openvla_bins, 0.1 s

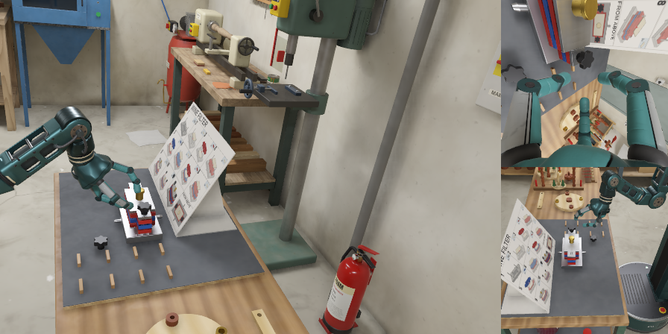R -319 83 1082, 60 65 47, 79 -40 -46, 49, tips 0 -33 152, 28 16 152, -28 16 152. Base. Camera 757, 14 -89 -44

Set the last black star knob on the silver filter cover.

125 130 129 122 105 110 85 128 128 128 128 128 128 128 128 128 128 128 128
